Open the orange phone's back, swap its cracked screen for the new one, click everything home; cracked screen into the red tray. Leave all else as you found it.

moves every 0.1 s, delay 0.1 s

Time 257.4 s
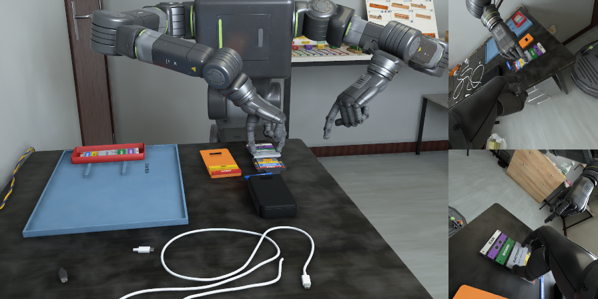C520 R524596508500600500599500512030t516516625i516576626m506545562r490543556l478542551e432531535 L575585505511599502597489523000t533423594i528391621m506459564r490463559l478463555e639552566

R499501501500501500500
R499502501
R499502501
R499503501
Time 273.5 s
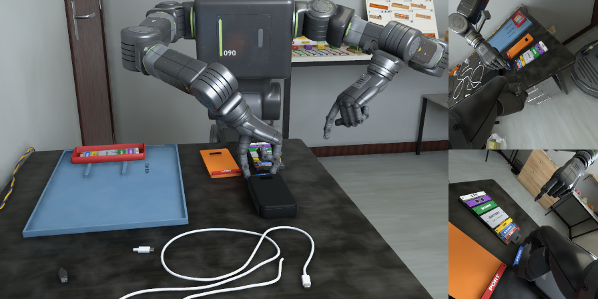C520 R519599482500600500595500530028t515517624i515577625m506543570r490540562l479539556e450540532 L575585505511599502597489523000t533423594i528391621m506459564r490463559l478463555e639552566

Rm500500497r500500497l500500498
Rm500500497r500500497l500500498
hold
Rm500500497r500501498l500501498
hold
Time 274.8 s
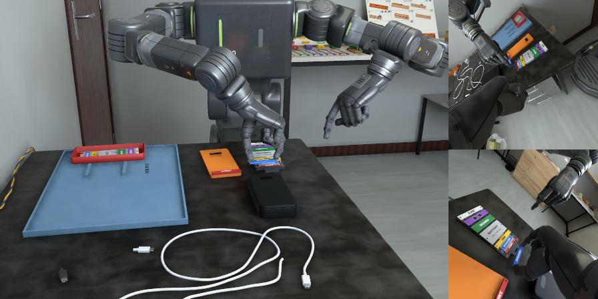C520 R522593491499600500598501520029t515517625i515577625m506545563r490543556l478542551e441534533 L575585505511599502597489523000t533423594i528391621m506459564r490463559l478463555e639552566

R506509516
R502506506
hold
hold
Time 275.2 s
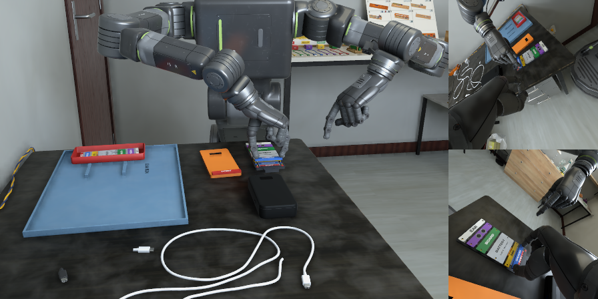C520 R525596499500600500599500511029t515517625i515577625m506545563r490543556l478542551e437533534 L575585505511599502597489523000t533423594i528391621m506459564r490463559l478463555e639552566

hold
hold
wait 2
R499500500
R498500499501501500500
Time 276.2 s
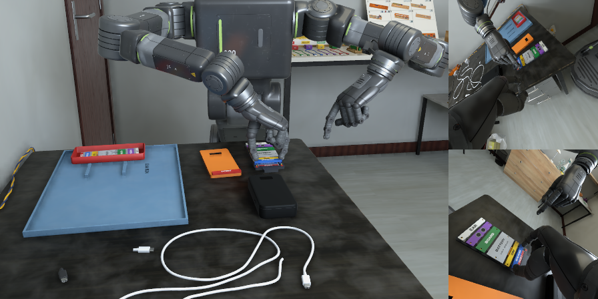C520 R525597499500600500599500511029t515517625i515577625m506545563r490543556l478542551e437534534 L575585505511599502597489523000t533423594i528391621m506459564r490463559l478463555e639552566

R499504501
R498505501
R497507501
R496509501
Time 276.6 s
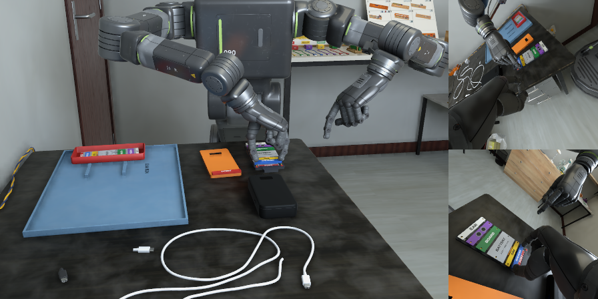C520 R525597499500600500599500511029t515517625i515577625m506545563r490543556l478542551e437534534 L575585505511599502597489523000t533423594i528391621m506459564r490463559l478463555e639552566

R496511501
R496512501
hold
hold
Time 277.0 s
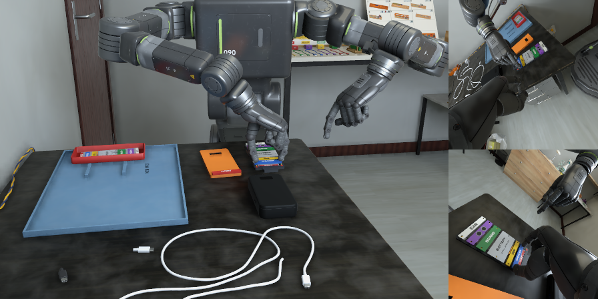C520 R525598499501600500599499511029t514518624i515577625m506545563r490543556l478542551e437535534 L575585505511599502597489523000t533423594i528391621m506459564r490463559l478463555e639552566

R497508501
R499504501
R500501501
R500499501
Rt501513498i501487498m500499503r500499502l500499501
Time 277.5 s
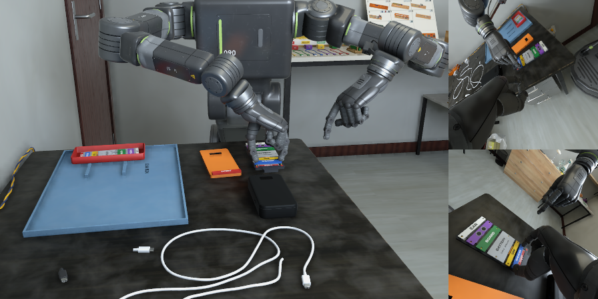C520 R525598499500600500599500511029t515517625i516577625m506545563r490543556l478542551e437535534 L574586505511599502597489523000t533423594i528391621m506459564r490463559l478463555e639552565

Rt501503499i500496499m500498507r500499504l501499503
Rt500497500i499502500m500499506r500498508l501498507
Rt500496500i499504500m500499508r500499505
Rt501495500m500500506
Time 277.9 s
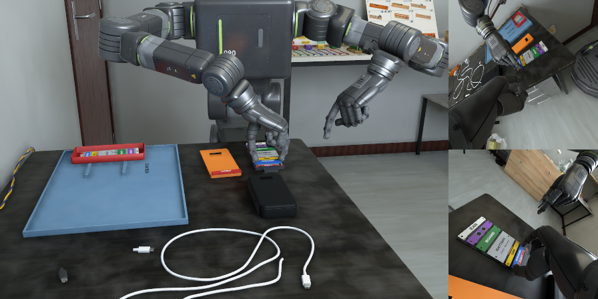C520 R525598499500600500599500511028t515517624i515577625m506543568r490541561l479540555e437535534 L575585505511599502597489523000t533423594i528391621m506459564r490463559l478463555e639552566

Ri500504500r500500502l500500502
Ri500501500l500500502
Rt500498500r500500502
Ri500499500r500499501
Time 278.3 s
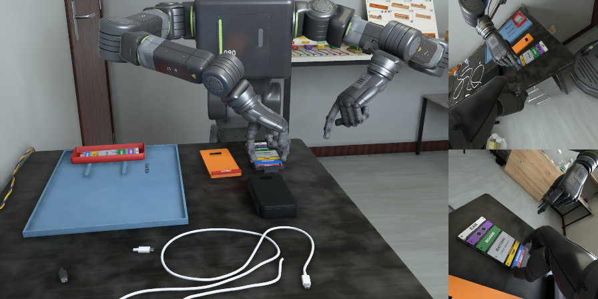C520 R525598499500600500599500511035t515512624i515581625m506543574r490541565l479539559e437535534 L575585505511599502597489523000t533423594i528391621m506459564r490463559l478463555e639552566

Rr500499501
Rt500501500
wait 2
R493491498t500501500
R486485493500499500500e495493501
R473486485500497499500e490496503
R462494479500496500500e489503504
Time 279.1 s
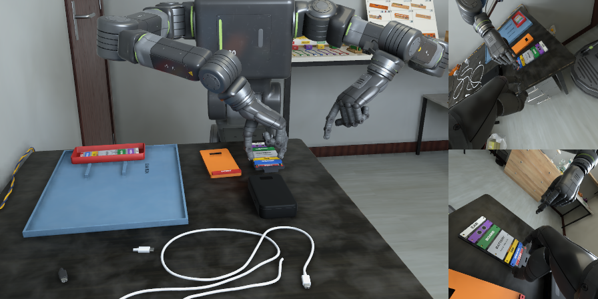C520 R522595497500600500599500512034t515513624i515580625m506543574r490540566l479539560e435533534 L575585505511599502597489523000t533423594i528391621m506459564r490463559l478463555e639552566

R456498476500495500500e489507504
R458499477500495500500e493507503
R467500482e496505502
R477500488500498500500
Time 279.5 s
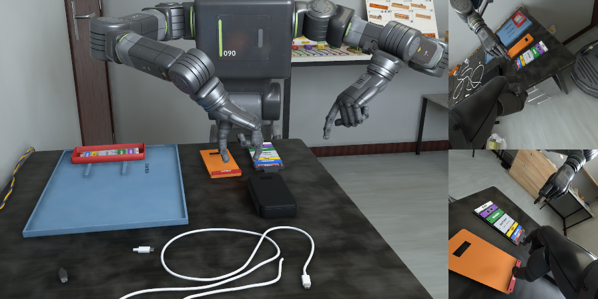C520 R507594488500600500598500518034t515513624i515580625m506543574r490540566l479539560e431535536 L574586505511599502597489523000t533423594i528391621m506459564r490463559l478463555e639552566

R488500495
R495500499
hold
hold
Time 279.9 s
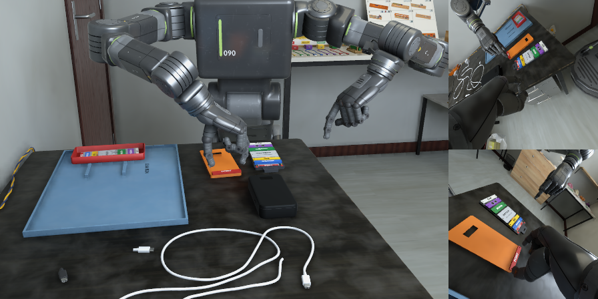C520 R501594484500600501598500520034t515513624i515580625m506543574r490540566l479539560e430536536 L575585505511599502597489523000t533423594i528391621m506459564r490463559l478463555e639552566

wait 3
R499499503500506500500
R499499504499511500500
R498499504499509500500
R499499502500504500500
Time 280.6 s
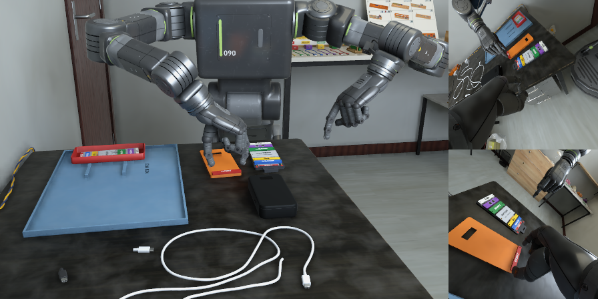C520 R501594485500600500599500512034t515513624i515580625m506543574r490540566l479539560e428535537 L575586505511599502597489523000t533423594i528391621m506459564r490463559l478463555e639552566

hold
hold
hold
hold
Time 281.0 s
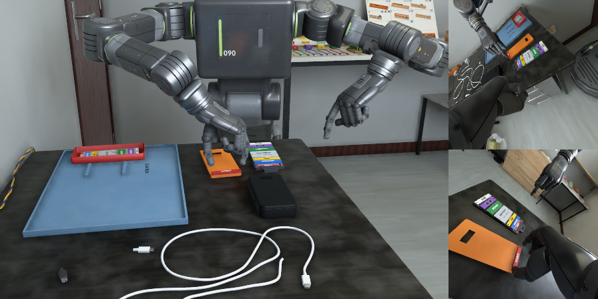C520 R501594485500600500600500509034t515513624i515580625m506543574r490540566l479539560e427535538 L575586505511599502597489523000t533423594i528391621m506459564r490463559l478463555e639552566

hold
R500501500499494500500
R500504499499488500500
R500506499500490500500
R499506500
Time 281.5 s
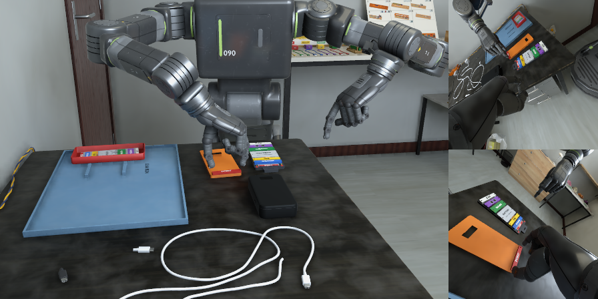C520 R501595485500600500598500519034t515513624i515580625m506543574r490540566l479539560e429536537 L574585505511599502597489523000t533423594i528391621m506459564r490463559l478463555e639552566

R499506501
R499506501
hold
hold
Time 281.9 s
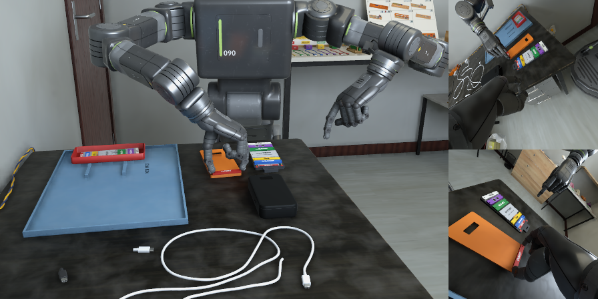C520 R501598485500600500598500520034t515513624i515580625m506543574r490540566l479539560e431538536 L574585505511599502597489523000t533423594i528391621m506459564r490463559l478463555e639552566

hold
Rt499505500i500495500
Ri500499500
hold
Rt500504500
Rt500504500
hold
Rt500505500
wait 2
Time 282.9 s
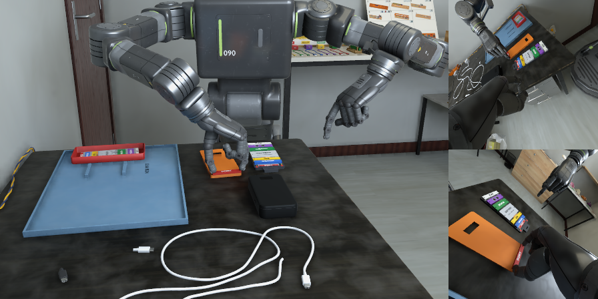C520 R501597485500600500598500520031t515516624i515580625m506543574r490540566l479539560e431538536 L574585505511599502597489523000t533423594i528391621m506459564r490463559l478463555e639552566

Rt500503500i501496500
Rt500510498i501489499m500500498r500501498l500500498
Rt501518497i502483498m500500497r500500497
Rt502519496i502483497m500500497r500500497l501500497
Rm500500497r500500497
Rm500500497r500500497l501501497
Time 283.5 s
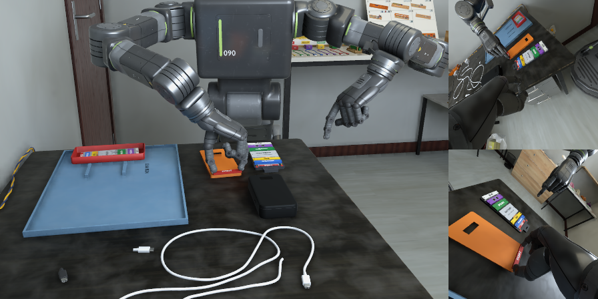C520 R501597484500600500598500520028t515517624i515577625m506543572r490540563l479539558e431538536 L575585505511599502597489523000t533423594i528391621m506459564r490463559l478463555e639552566

Rm500500497r500500497
Rm500500497r500500497l500500498
Rm500500497r500501497l500500498
hold
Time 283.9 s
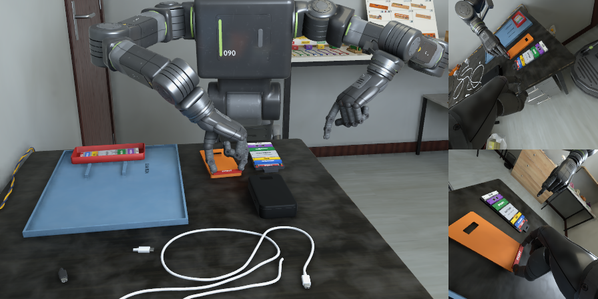C520 R501597484500600500598500520028t515517624i516577625m506544568r490540560l479540554e431538536 L575585505511599502597489523000t533423594i528391621m506459564r490463559l478463555e639552566

R499501502m500500497r500501498l500501498
R499495502
R501489503e500492499
R508486505500501500500m500501499r499501499l500501499e501489499
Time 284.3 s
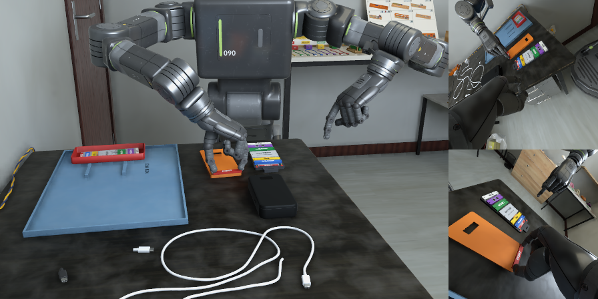C520 R501597485500600500598500520028t515517624i516577625m507544564r491541557l479541552e431538536 L575586505511599502597489523000t533423594i528391621m506459564r490463559l478463555e639552566

R517487509500502500500
R530492515500504500500
R540496518500505500500
R544499520500505500500e517494494
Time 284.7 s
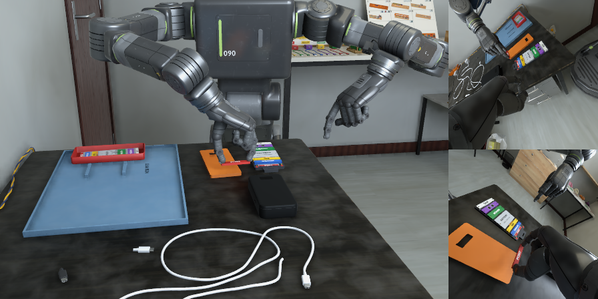C520 R508593488500600500599500517029t515517624i516577625m506544563r490542556l478542551e431535536 L574585505511599502597489523000t533423594i528391621m506459564r490463559l478463555e639552566

R542500519500505499500e518493494
R529505514499504499500e513498496
R516509508
R505508503500501500500
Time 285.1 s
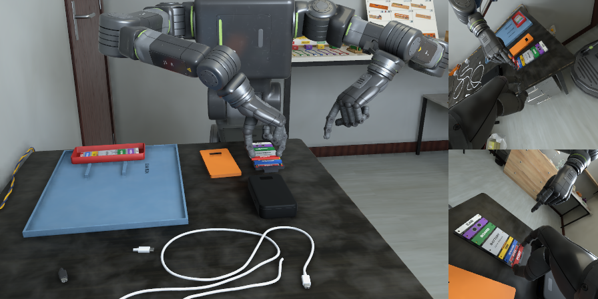C520 R524594495500600500599500511029t515517624i516577625m506545563r490542556l478542551e438532534 L575585505511599502597489523000t533423594i528391621m506459564r490463559l478463555e639552566

R501503502
R499500501
hold
R499499501
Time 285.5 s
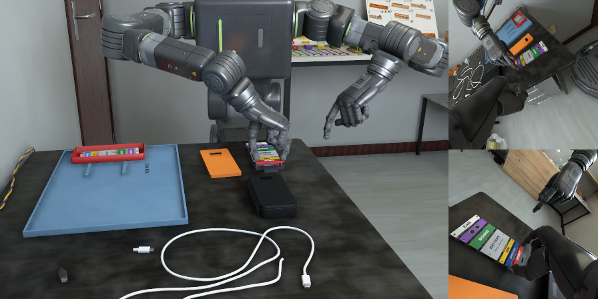C520 R525596495500600500600500510029t515517624i516577625m506545563r490542556l478542551e439534534 L574585505511599502597489523000t533423594i528391621m506459564r490463559l478463555e639552566

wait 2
R499500500500501499500
R499500499
R499501500
R500501501
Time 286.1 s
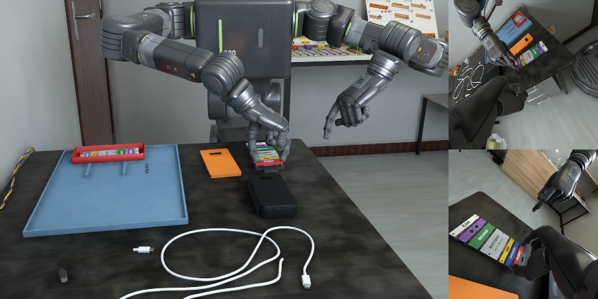C520 R525596495501600500600499509029t515517624i516577625m506545563r490542556l478542551e438534534 L574585505511599502597489523000t533423594i528391621m506459564r490463559l478463555e639552566

R500502501
R499502501
R498503501
R498504501
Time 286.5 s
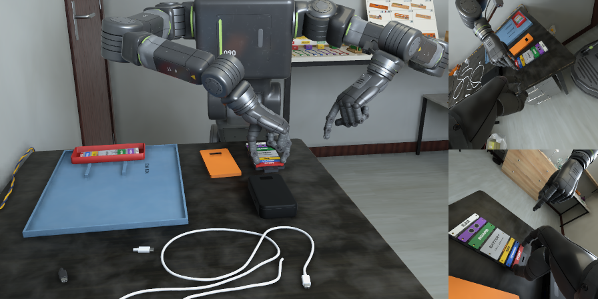C520 R525597495501600500600499509029t515517624i516577625m506545563r490542556l478542551e439535534 L575585505511599502597489523000t533423594i528391621m506459564r490463559l478463555e639552566

R497507501
R497509501
R496510500
R496512500
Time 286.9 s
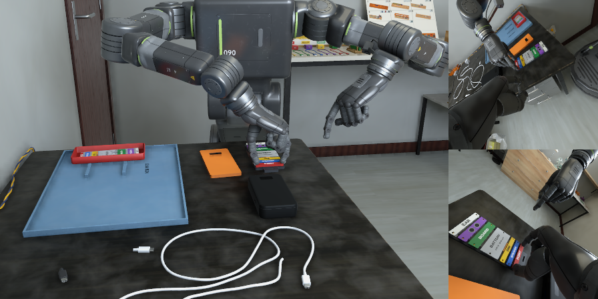C520 R525598495501600500600499509029t515518624i516578625m506545563r490542556l478542551e438535534 L574585505511599502597489523000t533423594i528391621m506459564r490463559l478463555e639552566

hold
hold
R498508501
R499504501
R500501501
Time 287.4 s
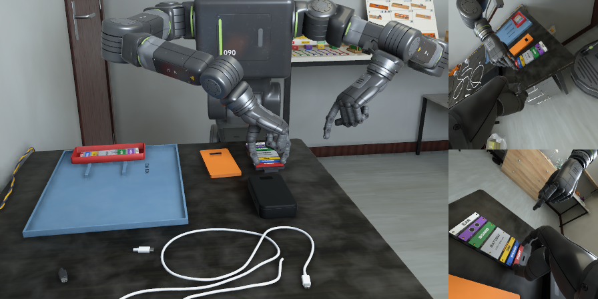C520 R525598495501600500600499509028t516518624i516578625m506545563r490542556l478542551e439536534 L574586505511599502597489523000t533423594i528391621m506459564r490463559l478463555e639552565

R500499501t501517497r500501500
Rt500512498i500487498m500500502r500500501l501499501
Rt500503500i500496500m500500506r500499504l501498505
Rt499497500i499502500m500501508r500499506l500499505
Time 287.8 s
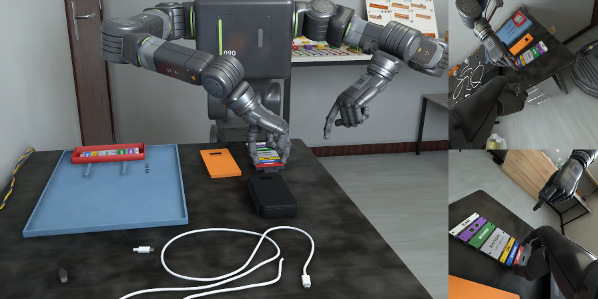C520 R525598495500600500600500509029t516518624i516578625m506544564r490542557l478541552e439536534 L574586505511599502597489523000t533423594i528391621m506459564r490463559l478463555e639552565

R499499501t499496500i499503500m500500506r500499505l500499504
Rt499495500m500499505r500500502
Rt500495500i500503500r500500502l500500502
Rr500500502
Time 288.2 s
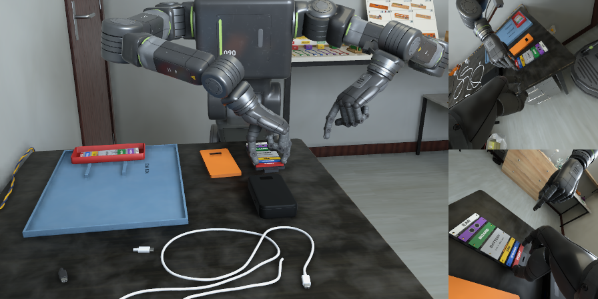C520 R525598495500600500600500509032t515515624i515579625m507544572r490541562l478540557e439535534 L575585505511599502597489523000t533423594i528391621m506459564r490463559l478463555e639552566

Rt500499500r500500502l500500502
Rt500501500r500500502
hold
Rr500499501l501499501
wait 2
R492491503t500497500i500505500
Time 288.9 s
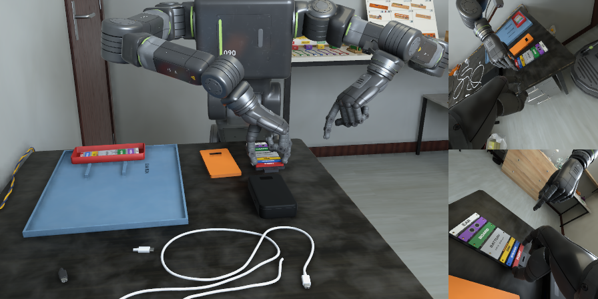C520 R525598495500600500600500509035t515513624i515581625m506543574r490540566l479539560e439535534 L574585505511599502597489523000t533423594i528391621m506459564r490463559l478463555e639552566

R483485506500499500500e485489504
R467486510500497500500i500503500e472490509
R455494515500495500500i500499500e463497514
R448498516500494500500i500499500e459502518
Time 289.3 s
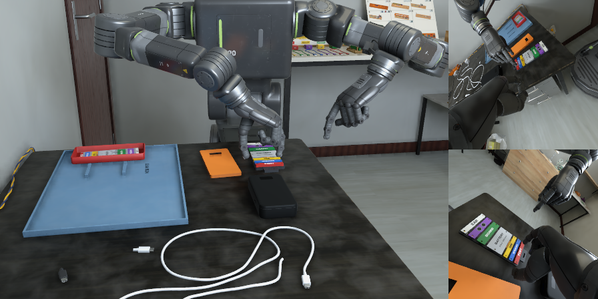C520 R519594497500600500599500511039t515510624i515585625m506543574r490540566l479539560e432532535 L575585505511599502597489523000t533423594i528391621m506459564r490463559l478463555e639552566

R451500515500494500500e464502519
R462502512
R476504509501497500500
R488504505
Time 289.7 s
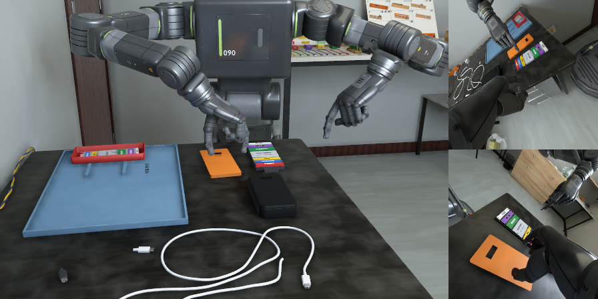C520 R500594502501600499598500518040t515509624i515585625m506543574r490540566l479539560e417533543 L574585505511599502597489523000t533423594i528391621m506459564r490463559l478463555e639552566

hold
hold
R500499501
hold
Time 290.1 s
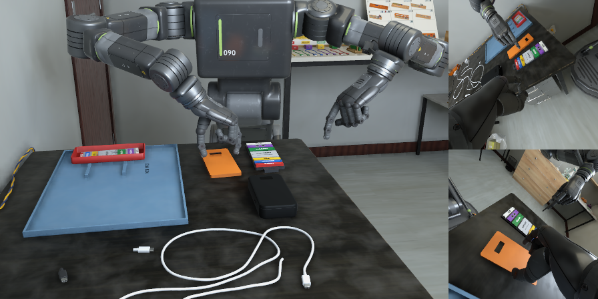C520 R497595503500600500598500519040t515509624i515585625m506543574r490540566l479539560e415534544 L574585505511599502597489523000t533423594i528391621m506459564r490463559l478463555e639552566

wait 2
R499505501
R499510501499500500500
R499511501
R500507501
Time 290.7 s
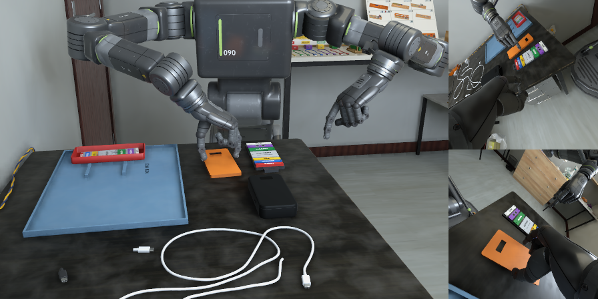C520 R497598503500600500598500519040t515509624i515585625m506543574r490540566l479539560e415535544 L574585505511599502597489523000t533423594i528391621m506459564r490463559l478463555e639552566

R499504501
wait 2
Rt500503500i500497500
Rt500505500i500499500
R499501501
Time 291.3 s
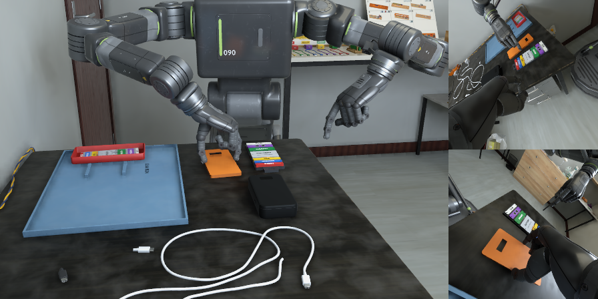C520 R497599503500600499598500519039t515510624i515585625m506543574r490540566l479539560e416536544 L574585505511599502597489523000t533423594i528391621m506459564r490463559l478463555e639552566

hold
Rt500505500
hold
Rt500503500i500496500
Rt501508500i501492500m500500499r500500498l500501498
Rm500500497
Ri500492500r500500497l501500497
Rt500509500i500492500m500500497l500500498
Rt500510499i500491499m500500497r500501498l500500498
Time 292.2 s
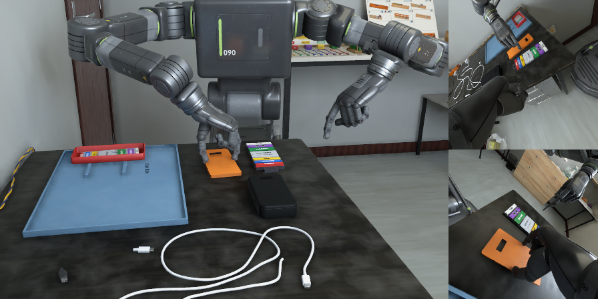C520 R497599503500600499598500519034t515512624i515580625m507544571r490540563l479539557e416536544 L574585505511599502597489523000t533423594i528391621m506459564r490463559l478463555e639552566

Rt501511499i501491499m500500497r500501498l500501498
Rt501512499i501491499r500501498
Rt501514499i501489499m500501498r500501498l500501498
hold
R499499501t500516498i501487498m500501498r500501498l500501498
R499491501t501517498i502486498m500500498r500501498
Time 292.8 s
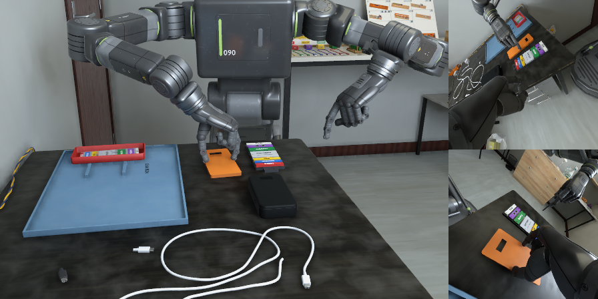C520 R497599503500600499598500519034t515513624i515579625m507544567r490542560l478541554e415536544 L574585505511599502597489523000t533423594i528391621m506459564r490463559l478463555e639552566

R502483503t501518498i502484498m500500498r500501498l500500498
R506478505501501500500t501519497i501483497m500500498r500501498l500500498e501486499
R515482511502503499500
R526490517503506498500
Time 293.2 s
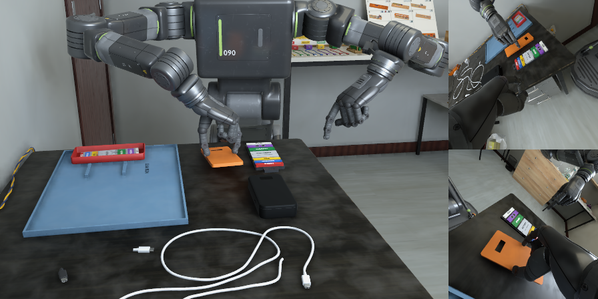C520 R498594504500600500598500519033t515514625i516579625m507545564r490543557l478541552e415533544 L574585505511599502597489523000t533423594i528391621m506459564r490463559l478463555e639552566

R530498519503507498500
R524503515502505498500
R515503510501503499500
hold
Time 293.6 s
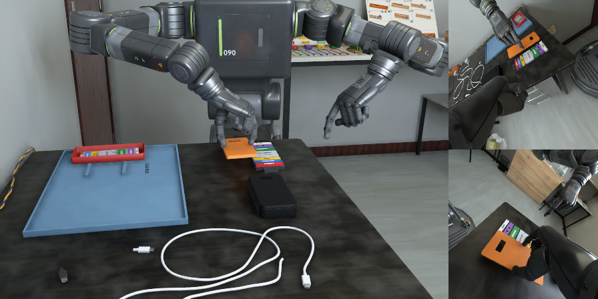C520 R508592510502600504599497511033t515514625i515579625m507545564r490543557l478541551e418531542 L575585505511599502597489523000t533423594i528391621m506459564r490463559l478463555e639552566

hold
R499499501
hold
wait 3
R509499501502500499500
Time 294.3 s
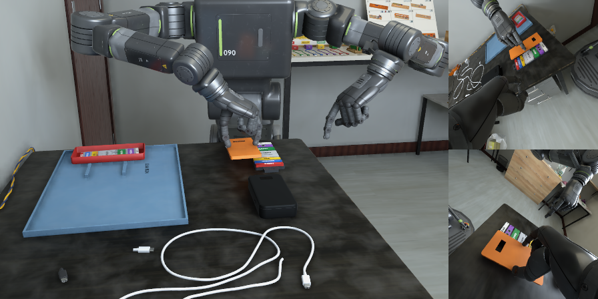C520 R510593511503600504599497510033t515514625i515579625m507545564r490543557l478541551e419532542 L574585505511599502597489523000t533423594i528391621m506459564r490463559l478463555e639552566

R519500501504500499500e517502490
R527500502505500498500e524503487
R528500501505500498500e524505488
R521503501504500498500e519507491
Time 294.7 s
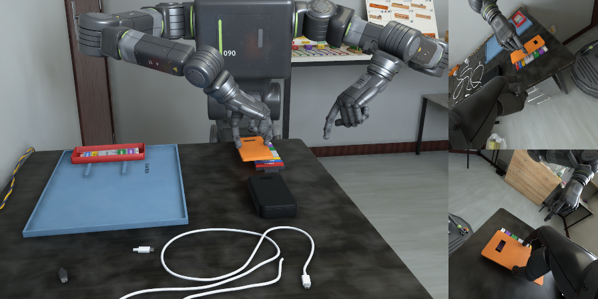C520 R518593512504599510599495510033t515514625i515579625m507545564r490543557l478541551e424532539 L575586505511599502597489523000t533423594i528391621m506459564r490463559l478463555e639552566

R512507502503500499500e512508495
R503508501
R501505501
hold
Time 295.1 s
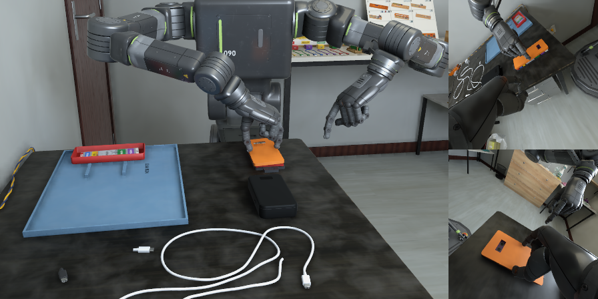C520 R523596512505599513599493510033t515514625i515579625m507545564r490543557l478541551e429535536 L574585505511599502597489523000t533423594i528391621m506459564r490463559l478463555e639552566

R501500501
R501499501
R502500501499500501500
R501500501499500503500
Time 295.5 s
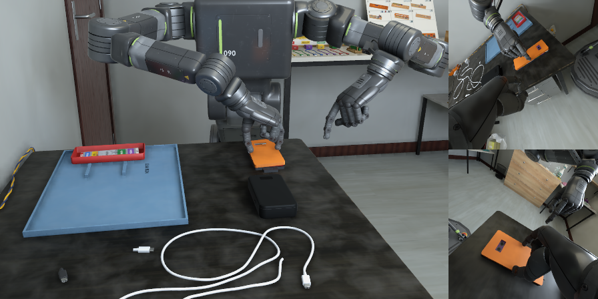C520 R523596512505599513599493510033t515514625i515579625m507545564r490543557l478541551e430536536 L574585505511599502597489523000t533423594i528391621m506459564r490463559l478463555e639552566

R501500501500500504500
R500501501500500504500
R500501501500500504500
hold
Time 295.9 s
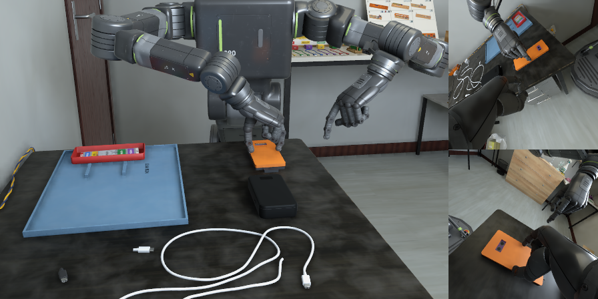C520 R524597512500599513600499510033t515514625i515580625m507545564r490543557l478541551e432534535 L575586505511599502597489523000t533423594i528391621m506459564r490463559l478463555e639552566

R499501501m500500499r499500499
Rt500513499i501488499m500500502r500499501l501500501
Rt500502500i501499500m500500506r500498504l501499503
Rt499494500i500506500m500497508r500498505l500499505
Rt499493500i500507500m500499508r500499504l500499504
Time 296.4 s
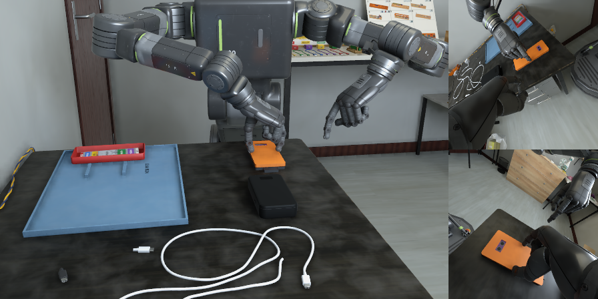C520 R524597512499599513600500510033t515514625i515580625m507544566r490542558l478541552e433533535 L574585505511599502597489523000t533423594i528391621m506459564r490463559l478463555e639552566

Rt499492500i500508500
Rt500493500i500507500r500500502l500500502
Rt500495499i500502500r500500502
Rt500498499i500499500r500500502l500500502
